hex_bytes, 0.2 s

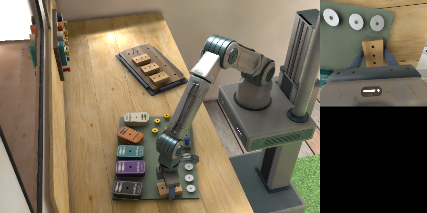R 22 1149 861, 0 100 1, 22 1 -98, 64. Base. Camera 1174, -1 66 75, 100 1 0

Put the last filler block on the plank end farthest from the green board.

8018078008008008008FC800800800
